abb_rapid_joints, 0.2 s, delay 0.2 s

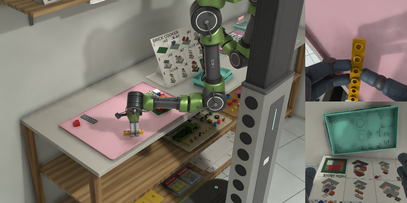R joints 16 6 115 -38 -102 -126, 463 -400 997, 0 0 -100, -9 100 0, 126, tips 0 -75 146, 12 74 147, -12 74 147. L joints 41 -16 107 39 -83 101, 348 359 819, 0 0 -100, 81 -59 0, 10, tips 0 13 128, 12 -13 130, -12 -13 130. Torso joints 701. Base. Camera -833 1528 2034, 57 -63 -53, -74 -68 1
T_ROB_R: MoveAbsJ [16.0,6.4,115.1,-37.9,-101.6,-125.7], vmax, fine, tool0;
T_ROB_R: g_MoveTo 126.1;
T_ROB_R: Set_thumb [0.0,-74.9,145.6];
T_ROB_R: Set_index [11.5,73.7,146.7];
T_ROB_R: Set_middle [-11.5,73.7,146.7];
T_ROB_L: MoveAbsJ [40.6,-15.9,107.3,39.2,-82.5,100.8], vmax, fine, tool0;
T_ROB_L: g_MoveTo 9.6;
T_ROB_L: Set_thumb [0.0,13.3,127.7];
T_ROB_L: Set_index [11.5,-13.4,130.3];
T_ROB_L: Set_middle [-11.5,-13.4,130.3];
Set_torso [701.2];
Set_base [0.0,0.0,0.0];

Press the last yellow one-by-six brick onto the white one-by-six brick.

T_ROB_R: Set_index [11.5,73.6,146.7];
T_ROB_R: Set_middle [-11.5,73.6,146.7];
T_ROB_L: MoveAbsJ [19.0,-13.4,113.3,37.4,-92.1,102.9], vmax, fine, tool0;
T_ROB_L: g_MoveTo 0.0;
T_ROB_L: Set_thumb [0.0,1.4,120.1];
T_ROB_L: Set_index [11.5,-3.4,124.8];
T_ROB_L: Set_middle [-11.5,-3.4,124.8];
Set_base [0.2,-0.1,0.0];
